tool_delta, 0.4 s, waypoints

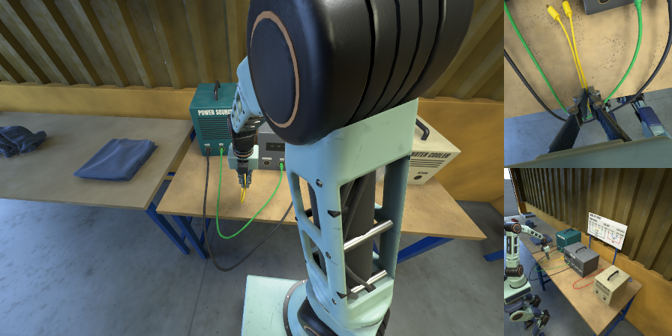R -27 524 418, 0 100 9, 100 0 -3, 5. Base. Camera 662, 0 72 69, 100 0 0

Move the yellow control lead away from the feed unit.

R444505564500500500495
